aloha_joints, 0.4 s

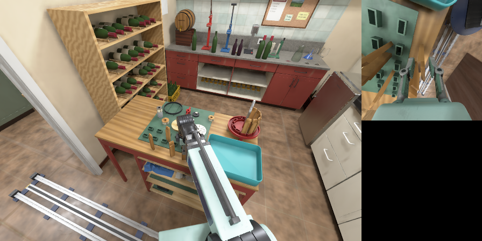R joints -7 92 14 15 0 -92 107, 535 58 112, 1 -1 -100, -99 16 -1, 34. Torso joints 623. Base. Camera 37 157 828, 72 -11 -69, -15 -99 0
[-0.123, 1.604, 0.014, 0.015, -0.008, -1.599, 1.859, 0.35, 0.623, 0.000, 0.000, 0.000]

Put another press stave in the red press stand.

[-0.123, 1.572, 0.013, 0.014, -0.008, -1.566, 1.860, 0.35, 0.623, 0.000, 0.000, 0.000]
